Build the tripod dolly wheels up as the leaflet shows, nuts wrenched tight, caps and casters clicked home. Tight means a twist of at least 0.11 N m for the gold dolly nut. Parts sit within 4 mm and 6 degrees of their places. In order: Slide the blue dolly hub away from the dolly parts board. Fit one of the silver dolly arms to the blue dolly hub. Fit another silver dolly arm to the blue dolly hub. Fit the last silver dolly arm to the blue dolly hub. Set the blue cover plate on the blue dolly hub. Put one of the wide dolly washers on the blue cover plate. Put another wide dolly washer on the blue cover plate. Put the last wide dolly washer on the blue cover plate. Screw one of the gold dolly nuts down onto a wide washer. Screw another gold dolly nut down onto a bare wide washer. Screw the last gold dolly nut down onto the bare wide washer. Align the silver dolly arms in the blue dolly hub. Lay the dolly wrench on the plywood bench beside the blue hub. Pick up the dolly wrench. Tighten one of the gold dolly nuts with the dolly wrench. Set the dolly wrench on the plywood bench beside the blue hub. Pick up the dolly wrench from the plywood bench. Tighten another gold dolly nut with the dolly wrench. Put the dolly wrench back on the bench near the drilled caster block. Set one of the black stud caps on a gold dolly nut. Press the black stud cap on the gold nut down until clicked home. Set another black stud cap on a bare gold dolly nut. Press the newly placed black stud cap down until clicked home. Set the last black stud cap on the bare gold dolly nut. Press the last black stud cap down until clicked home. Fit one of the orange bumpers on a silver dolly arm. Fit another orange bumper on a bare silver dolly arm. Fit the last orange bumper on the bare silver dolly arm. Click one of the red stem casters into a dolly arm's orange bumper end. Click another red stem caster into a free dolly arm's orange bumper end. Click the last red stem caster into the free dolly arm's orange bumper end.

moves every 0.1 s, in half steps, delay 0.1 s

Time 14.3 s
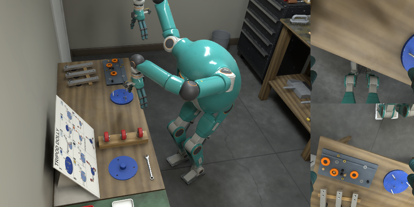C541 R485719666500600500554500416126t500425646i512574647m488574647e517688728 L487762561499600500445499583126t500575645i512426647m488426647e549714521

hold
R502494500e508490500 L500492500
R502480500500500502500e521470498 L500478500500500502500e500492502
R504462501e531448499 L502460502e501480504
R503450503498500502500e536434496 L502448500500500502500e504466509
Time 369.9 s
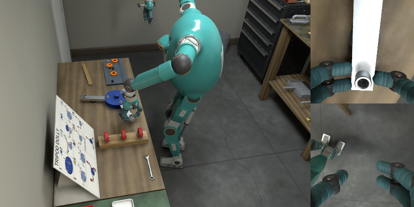C541 R501743756500600500466500594039t500471645i512528646m488528646e555694806 L481789550500600500586500550024t500522631i512481632m488481631e538687534

Lt500501497i500502498m500501498
Lt500497497i500503498m500503498
Li500503498
Lt500494498i500505498m500505499
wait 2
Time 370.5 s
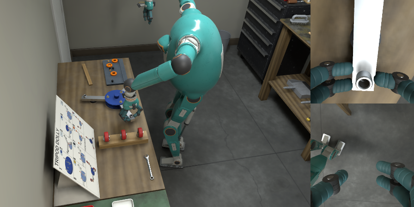C541 R501743756500600500466500594039t500471645i512528646m488528646e555694806 L481789550500600500586500550024t500523629i512482630m488482630e538687534

L502498501i500505499
L504498502i500505498
L505500502
L505500502
L505500502
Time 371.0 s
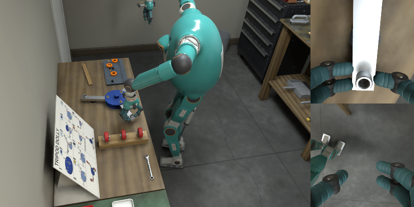C541 R500743756500600500466500594039t500471645i512528646m488528646e555694806 L481789550500600500586500551024t500522629i512482631m488482631e539687534

L505500502
hold
hold
hold
Lt500498499i500503499m500502499
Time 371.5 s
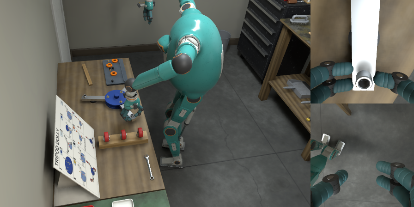C541 R501743756500600500466500594039t500471645i512528646m488528646e555694806 L482789550500600500586500551024t500523629i512481631m488482631e539686534

Lt500499500i500501500m500500501
Lt500502500i500499500m500498500
Lt500503500i500497500m500497500
Lt500504500i500496500m500496500
Lt500507500i500490500m500491500
Lt500505500i500492500
Lt500503500
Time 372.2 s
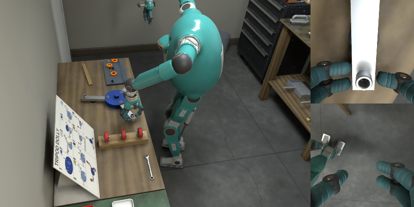C541 R501743756500600500466500594039t500471645i512528646m488528646e555694806 L482789550500600500586500550034t500527629i512476631m488477631e539686534

Li500498499
hold
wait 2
L500492500
L500478500
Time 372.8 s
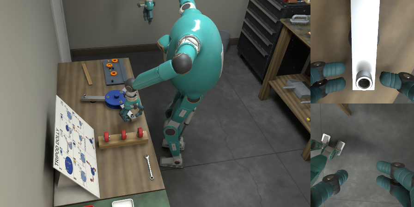C541 R501743756500600500466500594039t500471645i512528646m488528646e555694806 L482789550500600500586500550042t500530629i512471630m488471631e539686534

L500464500
L500456500
L489450506500496500500
L468448518500488500500
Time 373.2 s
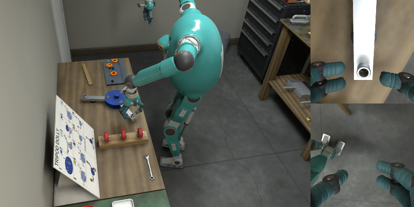C541 R501743756500600500466500594039t500471645i512528646m488528646e555694806 L482783550500600500586500551042t500530629i512471630m488471631e541682536

L445460530500476500500
L427480540501468498500
L419496545501464498500
L413500547498464499500e424572499
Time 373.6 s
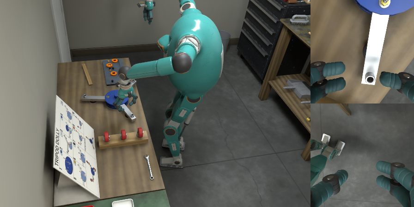C541 R501743756500600500466500594039t500471645i512528646m488528646e555694806 L471774556500600500577500563042t500530629i512471630m488471631e537688534

L413500547498464499500
L414500550500464500500
L415500548499464502500
L416500546497464501500
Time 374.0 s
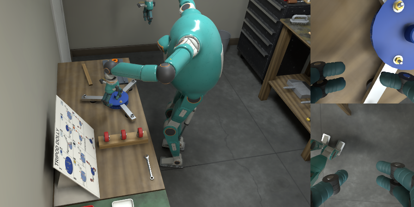C541 R500743756500600500466500594039t500471645i512528646m488528646e555694806 L453774566500600501557499582042t500530629i512471630m488471631e519703536

L415500548498464499500
L413500547500464500500
L415500548499464502500
L416500546499464502500
